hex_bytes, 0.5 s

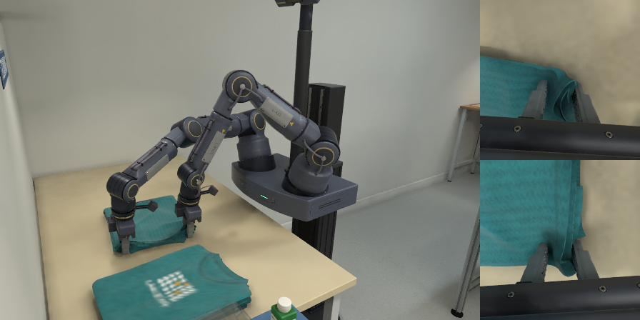R -358 608 935, -12 98 15, 45 19 -87, 32. L -171 608 1035, -10 98 16, 45 19 -87, 32. Base. Camera 625, 0 32 95, 100 -1 0

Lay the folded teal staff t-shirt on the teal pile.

8037C880A8C38117F6CC58027C58018C27F5800CB8800800800
